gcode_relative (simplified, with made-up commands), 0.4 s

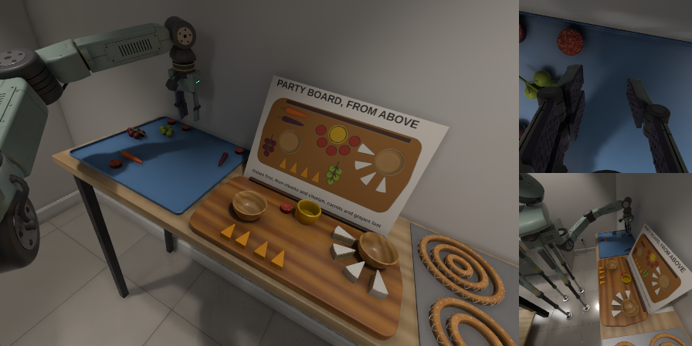R 817 -58 93, 12 -5 -99, -18 -98 3, 40. Base. Camera 83 -346 435, 81 1 -58, 13 -98 16

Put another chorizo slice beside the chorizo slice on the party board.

G91 G1 X33.3 Y32.5 Z-27.5 A-0.2 B-0.8 C-0.2 S40.1
